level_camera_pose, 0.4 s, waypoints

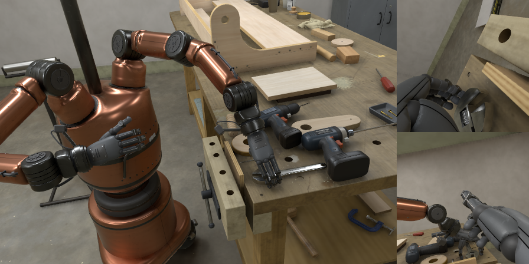R -203 419 652, 56 31 77, 80 -44 -41, 0, tips 54 80 67, 20 68 88, 4 71 93, -11 66 89. L 121 567 647, 25 97 1, -15 3 99, 68, tips 12 1 104, 17 -79 106, 3 -79 105, -10 -80 102. Camera 1519, -6 54 84, 99 10 0
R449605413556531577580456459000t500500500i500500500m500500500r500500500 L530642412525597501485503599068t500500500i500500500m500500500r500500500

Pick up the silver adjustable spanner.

R449605413556531577580457459000 L530642412526597501485503599046t501492501i500504500m500509500r500509500
